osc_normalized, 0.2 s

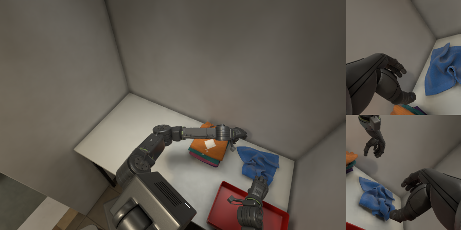R 536 6 211, 44 22 -87, 77 40 49, 55, tips 12 6 104, 18 73 106, 3 73 105, -10 73 102, -23 74 92. L 651 235 177, 25 -1 -97, -97 2 -25, 44, tips 12 -11 104, 18 -68 105, 3 -68 105, -10 -69 102, -23 -70 92. Base. Camera 92 -73 1069, 27 56 -78, 89 -45 -1

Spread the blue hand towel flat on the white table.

[0.103, 0.076, -0.071, -0.049, 0.109, 0.013, -0.28, 0.000, -0.005, 0.000, 0.000, 0.004, 0.000, 0.006, -0.001, 0.000, 0.000, -0.013, 0.000, -0.002, -0.016, -0.003, 0.059, -0.005, -0.041, 0.000, 0.036, -0.073, -0.04, -0.001, -0.007, 0.000, 0.000, 0.007, 0.000, 0.000, 0.000, 0.000, 0.000, 0.006, 0.000, 0.000, 0.000, 0.000, 0.000, 0.001, -0.001]
